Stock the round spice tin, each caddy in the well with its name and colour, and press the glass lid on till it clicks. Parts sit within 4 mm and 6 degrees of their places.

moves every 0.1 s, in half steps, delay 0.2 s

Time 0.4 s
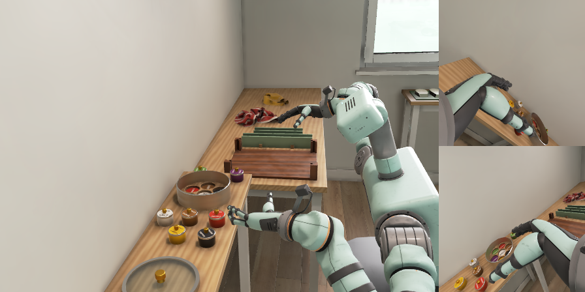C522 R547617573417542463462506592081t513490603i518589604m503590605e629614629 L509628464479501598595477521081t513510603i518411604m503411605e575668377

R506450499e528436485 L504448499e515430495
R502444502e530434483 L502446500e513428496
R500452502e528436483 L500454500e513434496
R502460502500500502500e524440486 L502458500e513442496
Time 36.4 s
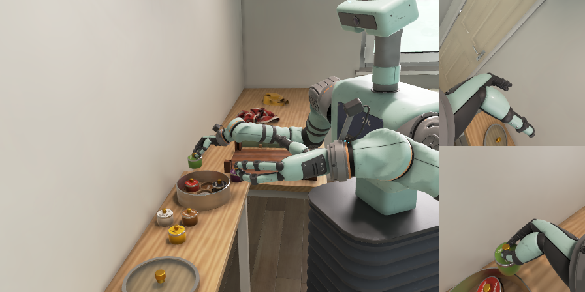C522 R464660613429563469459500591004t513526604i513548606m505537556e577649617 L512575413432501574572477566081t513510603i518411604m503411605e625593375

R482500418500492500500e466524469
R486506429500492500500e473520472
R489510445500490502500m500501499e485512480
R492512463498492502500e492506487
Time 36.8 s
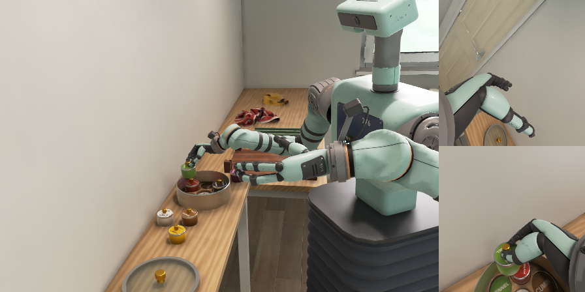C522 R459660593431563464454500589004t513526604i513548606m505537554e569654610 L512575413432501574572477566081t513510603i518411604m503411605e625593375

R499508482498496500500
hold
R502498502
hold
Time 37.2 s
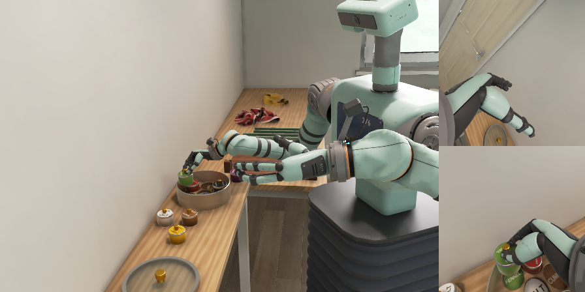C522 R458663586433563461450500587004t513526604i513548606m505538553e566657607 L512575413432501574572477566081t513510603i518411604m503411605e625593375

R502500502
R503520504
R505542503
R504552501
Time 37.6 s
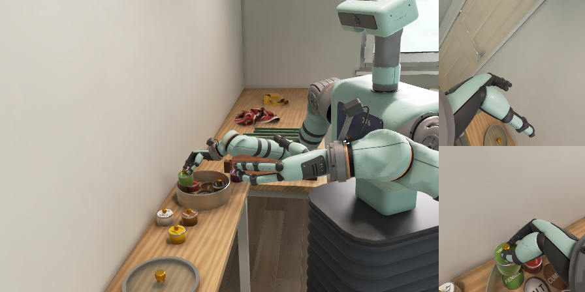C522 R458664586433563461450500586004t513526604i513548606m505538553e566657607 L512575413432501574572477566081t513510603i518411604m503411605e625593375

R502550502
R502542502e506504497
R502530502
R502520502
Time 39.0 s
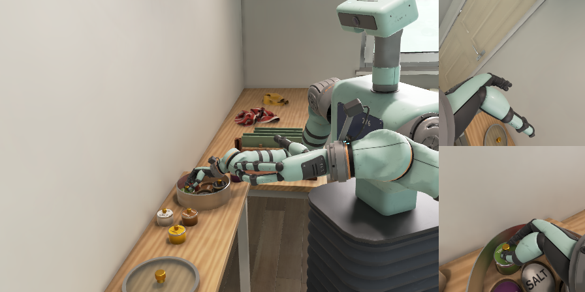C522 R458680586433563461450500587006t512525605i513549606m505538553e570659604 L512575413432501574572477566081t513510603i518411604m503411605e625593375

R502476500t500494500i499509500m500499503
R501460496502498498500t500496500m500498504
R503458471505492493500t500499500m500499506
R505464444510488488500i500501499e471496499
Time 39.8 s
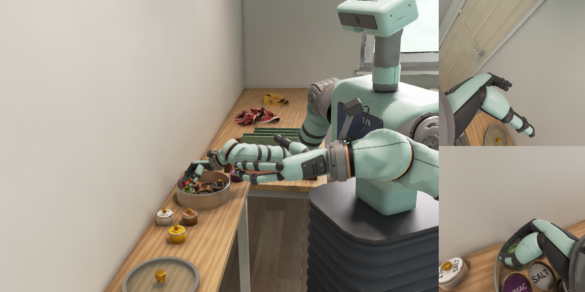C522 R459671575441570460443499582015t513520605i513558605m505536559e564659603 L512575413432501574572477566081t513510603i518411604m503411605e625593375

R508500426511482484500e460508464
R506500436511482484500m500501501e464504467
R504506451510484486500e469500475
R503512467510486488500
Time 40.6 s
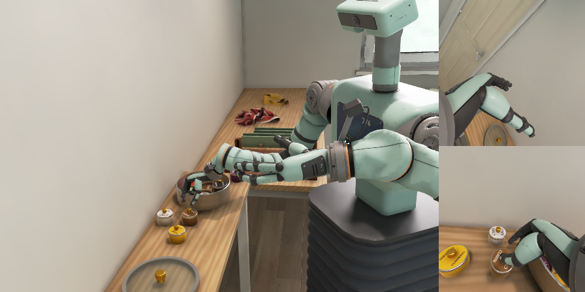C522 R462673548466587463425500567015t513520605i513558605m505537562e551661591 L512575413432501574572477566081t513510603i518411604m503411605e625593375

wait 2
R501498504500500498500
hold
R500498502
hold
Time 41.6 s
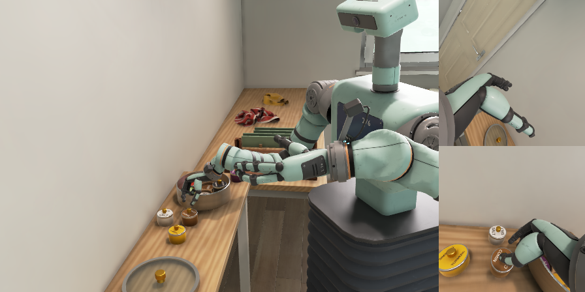C522 R462674548467587463425500567015t513520605i513558605m505537562e551661591 L512575413432501574572477566081t513510603i518411604m503411605e625593375

R502522502
R502514502
R502506502
hold
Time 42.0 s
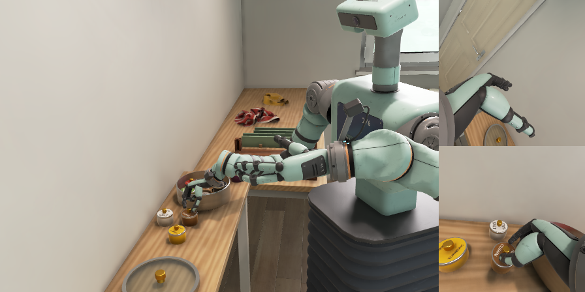C522 R462680548467587463425500567015t513520605i513558605m505537562e552662591 L512575413432501574572477566081t513510603i518411604m503411605e625593375

hold
hold
R500500500t500505500i500496500
R500502500
Rt500505500i500496500
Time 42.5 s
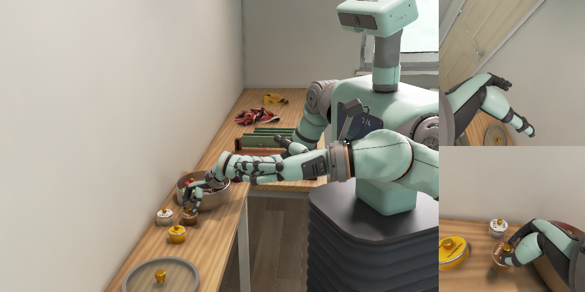C522 R462680548467587463425500567015t513520605i513558605m505537562e553662591 L512575413432501574572477566081t513510603i518411604m503411605e625593375

Rt500504500i500496500
R502498502t499504500i500496500
Rt499505500i500496500
Rt500503500
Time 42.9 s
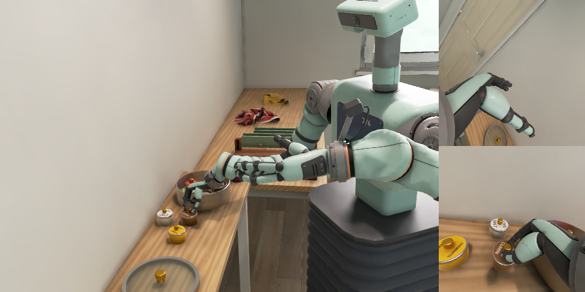C522 R462681548467587463425500567006t513526605i513553605m505537563e553662591 L512575413432501574572477566081t513510603i518411604m503411605e625593375

Rt501504499i501496499m500500499
Rt501508497i501492497m500500497
R500494502t501512496i502488496
R502474502i502489496m500500497e492496503
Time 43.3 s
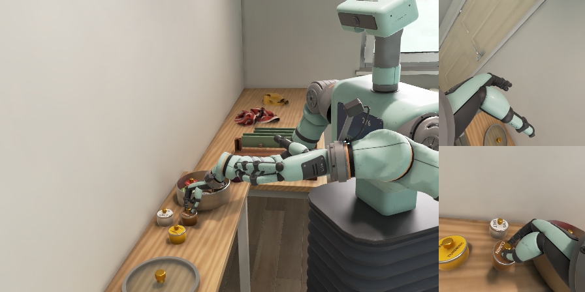C522 R462681548467587463425500567004t513528605i513552605m505537562e553662591 L512575413432501574572477566081t513510603i518411604m503411605e625593375

R503452504t501512496i502489496m500500497
R505432515500504502500
R509422531500508502500m500500497
R515430554500508500500e500496510
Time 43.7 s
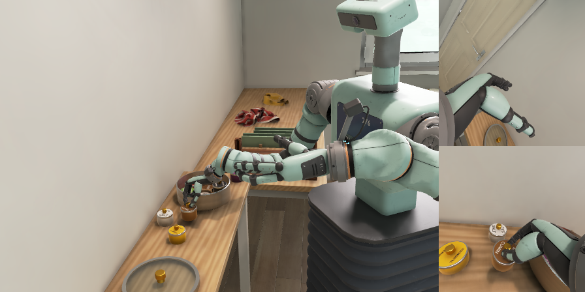C522 R462674549467587463426500567003t513529604i513551605m506537558e551661591 L512575413432501574572477566081t513510603i518411604m503411605e625593375

R521444578500510500500e511492531
R524462593500510500500m500500498e525490542
R525478599500510500500e536488547
R525488599500512500500e544486547
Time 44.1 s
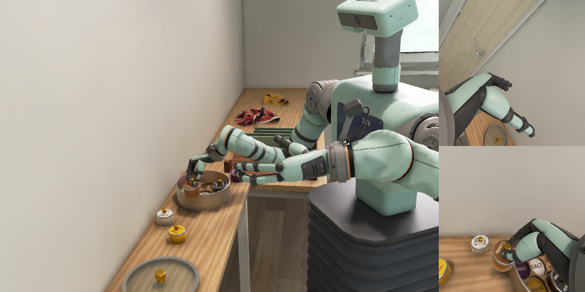C522 R466660562464586465431500572003t513529604i513551605m506537556e552660594 L512575413432501574572477566081t513510603i518411604m503411605e625593375

R525496601500512500500m500501498e548482547
R525500599500510500500e550482546
R524502595502510500500e549482540
R522504585502512500500e545484529
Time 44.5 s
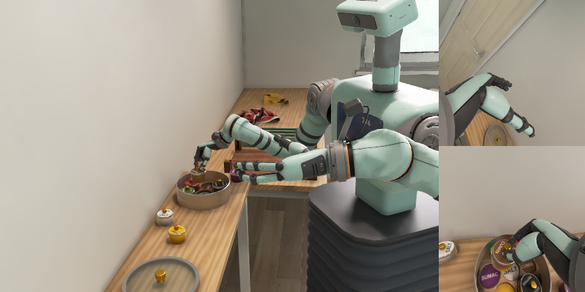C522 R471658585461586468437500577003t513529604i513551605m506538553e562657604 L512575413432501574572477566081t513510603i518411604m503411605e625593375

R518508574500510500500
R516514556500510500500
R511516539502508500500
R505510519
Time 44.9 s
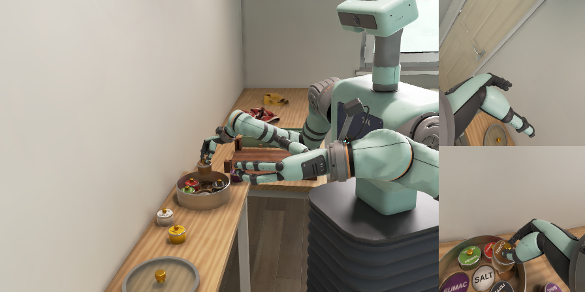C522 R475660602459586471442501582003t513529604i513551605m506538553e572653612 L512575413432501574572477566081t513510603i518411604m503411605e625593375

R503502506500502500500
R502498502500502500500
hold
hold
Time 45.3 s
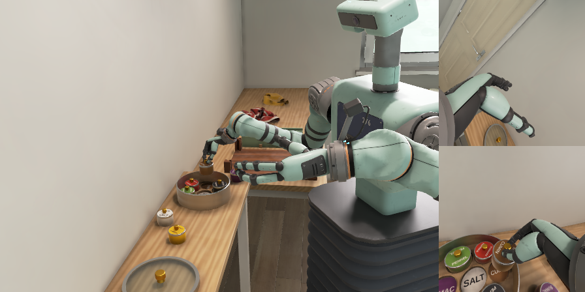C522 R476663606459587472445500584003t513529604i513551605m506538553e575653612 L512575413432501574572477566081t513510603i518411604m503411605e625593375

hold
R502496498
hold
hold
hold
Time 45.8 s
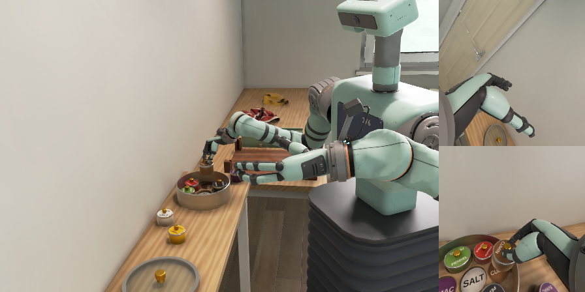C522 R476663606459587473445500584003t513529604i513551605m506538553e575653612 L512575413432501574572477566081t513510603i518411604m503411605e625593375

R502518498
R504542497
R504552499
R502550500
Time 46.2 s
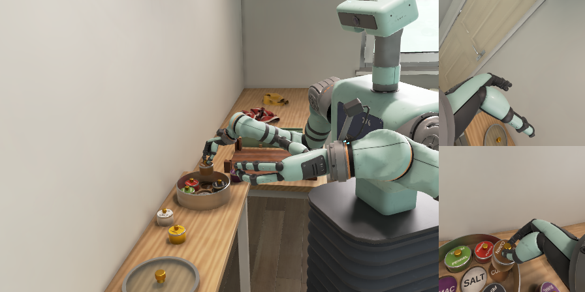C522 R476665606459587473445500584003t513529604i513551605m506538553e575654611 L512575413432501574572477566081t513510603i518411604m503411605e625593375

R502540500
R502530500t502512496
R502520500
R502512502
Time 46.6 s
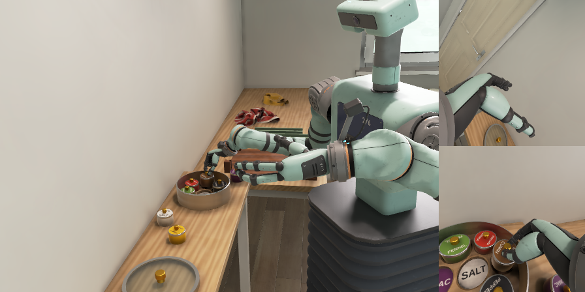C522 R476676606459587473445500584003t513529604i513551605m506538553e579656608 L512575413432501574572477566081t513510603i518411604m503411605e625593375

R502506502
hold
hold
hold
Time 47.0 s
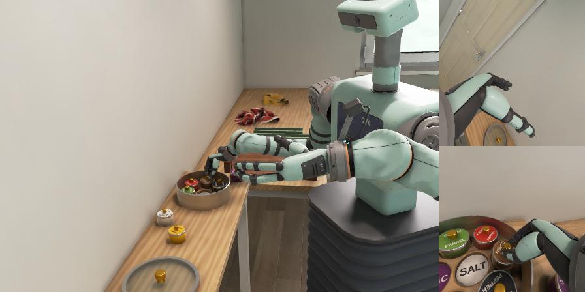C522 R476680605459587473445500584003t514529604i513551605m506538553e580657607 L512575413432501574572477566081t513510603i518411604m503411605e625593375

Rt501510497i501491497
Rt501506498i501494498
R500496500t500502500i500498500
Rt500499500i500501500
Rt500499500i500501500
Rt500499500i500502500
R500494502t500498500i500502500
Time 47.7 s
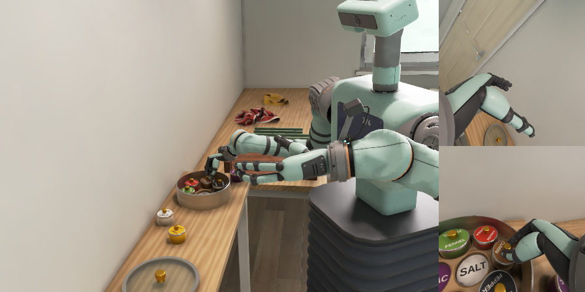C522 R476679605459587473445500584005t514527605i513552605m506538553e580657607 L512575413432501574572477566081t513510603i518411604m503411605e625593375

R502490502e499496508
R504474501498500502500e500494512
R511458504497502505500t500498500m500499504e506492511
R536460522495504509500m500500505e540488511
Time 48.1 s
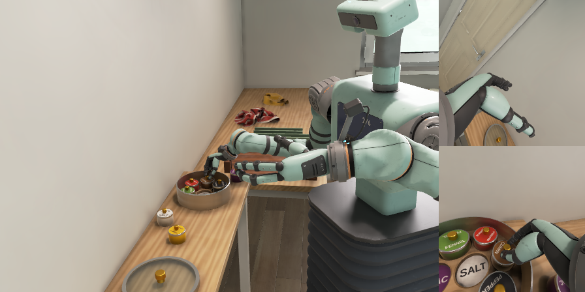C522 R476679606459587473445500584008t513525605i513554605m506538553e579656608 L512575413432501574572477566081t513510603i518411604m503411605e625593375

R563472540492504513500i500501500m500499504e583482508
R581486549489506518500m500498504e607476498
R586494551489508520500m500499504e614472489
R579502546489508520500m500499503
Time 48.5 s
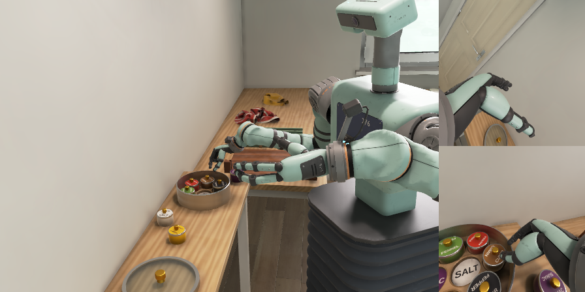C522 R483671610452583470447500585010t513524605i513555605m506537557e589654610 L512576413432501574572477566081t513510603i518411604m503411605e625593375

R567508539489508518500
R552514532491506518500m499501501
R536518522492506515500
R518512511493504509500m500501501
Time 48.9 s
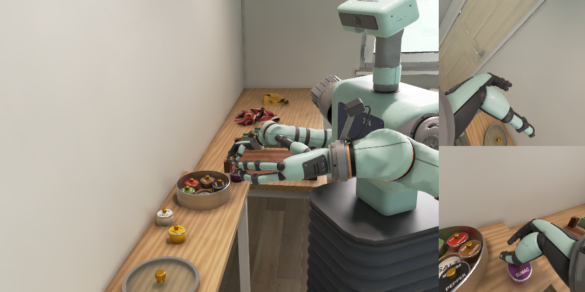C522 R500671620439572467452500588009t513524605i513556605m506535561e611648607 L512575413432501574572477566081t513510603i518411604m503411605e625593375

hold
Rm500500501
hold
hold
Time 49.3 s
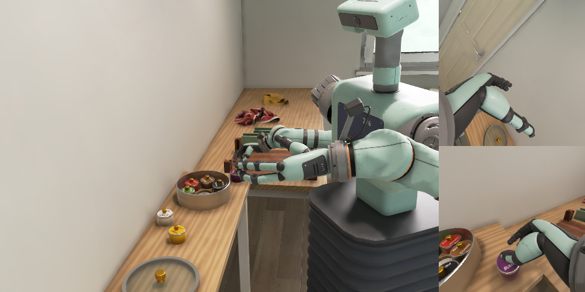C522 R505674623433566466455500589010t513524605i513556605m505536562e617646603 L512575413432501574572477566081t513510603i518411604m503411605e625593375

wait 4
R498512502t500496500i500503500
R498524502
R500526500
R500522500
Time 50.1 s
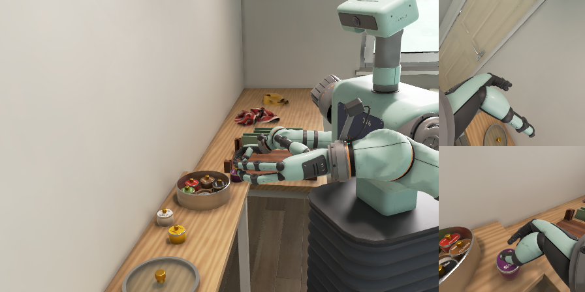C522 R505676623433566466455500589012t513522605i513557605m505536562e617647603 L512575413432501574572477566081t513510603i518411604m503411605e625593375

R500516500
R500508500
hold
R500498502
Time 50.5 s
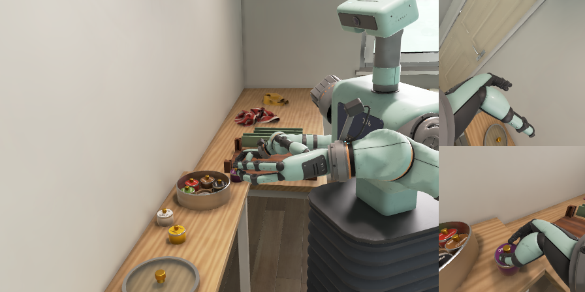C522 R505680623433566466454500589015t513520605i513559605m505536562e616648601 L512575413432501574572477566081t513510603i518411604m503411605e625593375

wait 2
R500500500t500505500i500498500
R502502500t500507500i500496500
Ri500496500
Rt500506500i500495500
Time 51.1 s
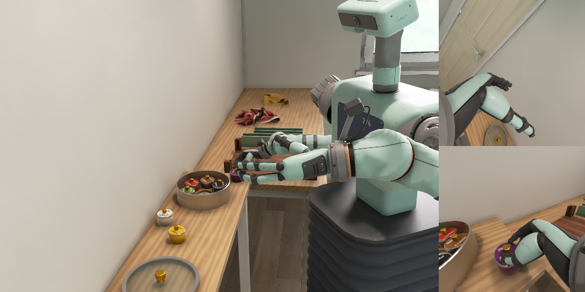C522 R505681623433566466455500589014t513521605i513558605m505536562e616649601 L512575413432501574572477566081t513510603i518411604m503411605e625593375

Rt500505500i500495500
Rt500505500i500495500
Rt500502499i500499499
Rt500506498i501494498m500500499
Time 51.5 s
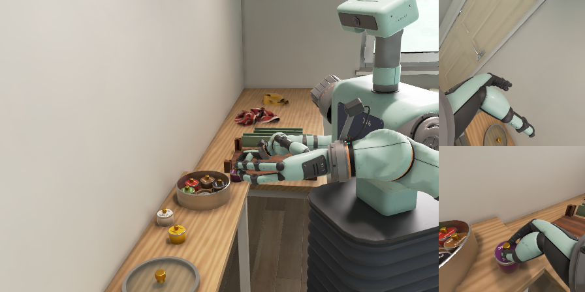C522 R505681623433566466455500589005t513528605i513553606m505536562e617649601 L512575413432501574572477566081t513510603i518411604m503411605e625593375

Rt500511496i501490497m500500497
R500494500t501513495i502488496
R500476500t501512496m500500497
R498454500i502488496m500500497
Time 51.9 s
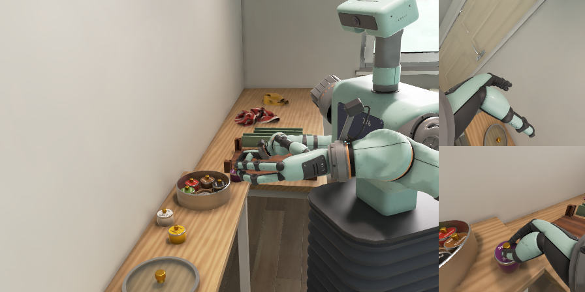C522 R505681623433566466455500589003t513529605i513552605m505536561e617649601 L512575413432501574572477566081t513510603i518411604m503411605e625593375

R492434489500498500500
R482422477500496500500m500500497
R466428457500496500500
R453442439500494500500
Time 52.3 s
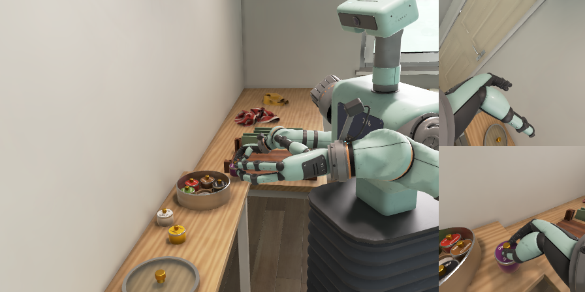C522 R504672622433566465454500589002t513530604i513552605m505537557e617647603 L512575413432501574572477566081t513510603i518411604m503411605e625593375

R443460426500494500500m500500498
R440476421500494502500e425542488
R438488419500494502500e424542480
R438494419500494500500t502512496m500501498e418542473
